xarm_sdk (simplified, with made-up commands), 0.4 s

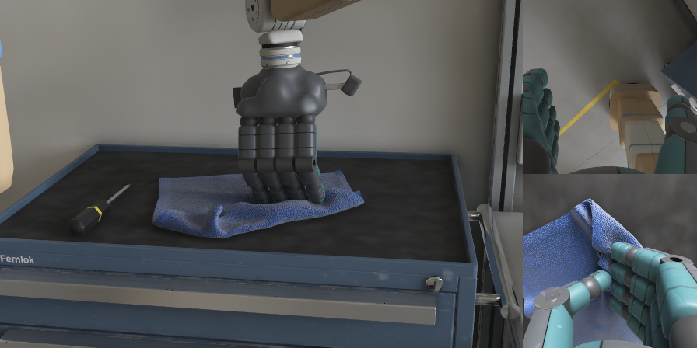R 260 -662 33, -16 3 -99, -58 81 12, 0, tips 0 -12 176, 43 12 182, 14 12 182, -14 12 182, -43 12 182. L 652 241 98, 0 0 -100, 0 -100 0, 156, tips 0 97 180, 43 -93 183, 14 -93 183, -14 -93 183, -43 -93 183. Camera -586 -41 407, 79 -53 -32, -56 -82 -3
right.set_servo_cartesian([260.1, -662.2, 33.0, 173.2, -6.1, -143.6])
right.set_gripper_position(0)
right.move_thumb(0.0, -11.5, 176.4)
right.move_index(42.7, 11.7, 181.8)
right.move_middle(14.2, 11.7, 181.8)
right.move_ring(-14.2, 11.7, 181.8)
right.move_little(-42.7, 11.6, 181.8)
left.set_servo_cartesian([652.4, 241.1, 97.8, -179.9, 0.1, 0.0])
left.set_gripper_position(850)
left.move_thumb(0.0, 96.6, 180.2)
left.move_index(42.7, -93.4, 183.4)
left.move_middle(14.2, -93.4, 183.4)
left.move_ring(-14.2, -93.4, 183.4)
left.move_little(-42.7, -93.4, 183.4)

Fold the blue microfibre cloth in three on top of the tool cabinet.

right.set_servo_cartesian([260.8, -662.5, 48.8, 173.2, -6.1, -143.6])
right.move_thumb(0.0, 7.5, 166.9)
right.move_index(42.7, 1.8, 178.0)
right.move_middle(14.2, 1.4, 178.0)
right.move_ring(-14.2, 1.4, 178.0)
right.move_little(-42.7, 2.9, 178.2)
